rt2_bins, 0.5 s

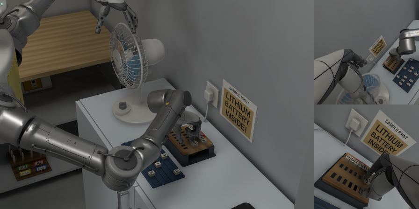R 693 -26 883, 2 1 -100, 96 28 2, 15, tips 15 29 135, 16 74 136, 7 47 79, -11 43 71. L 465 144 1247, 0 0 -100, -100 0 0, 104, tips 9 10 133, 25 -112 135, 6 -113 135, -11 -113 131. Base. Camera 355 -1420 1990, 13 82 -56, 99 -16 1

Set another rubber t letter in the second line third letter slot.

0 62 117 125 127 128 133 219 128 128 128 128 128 128 128 128 129 128 128 128 128 128 128 128 128 128 0 128 128 128 128 128 128 128 128 128 128 128 128 128 128 128
